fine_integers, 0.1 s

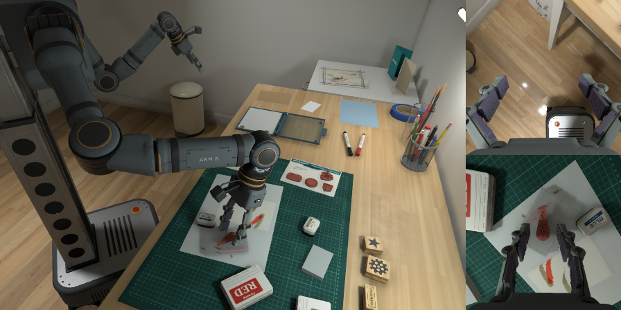R 336 -589 41, -34 -7 -94, -19 98 0, 44. L 548 217 130, 50 0 -87, 0 -100 0, 106. Camera 131 -1028 646, 34 72 -61, 91 -42 1
33610,-58926,4136,2723,-27811,472,4368,54841,21693,13009,30330,11,8152,10600

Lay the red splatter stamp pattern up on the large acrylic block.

33650,-58980,5181,2722,-27811,474,4367,54837,21704,13012,30329,10,8152,10600
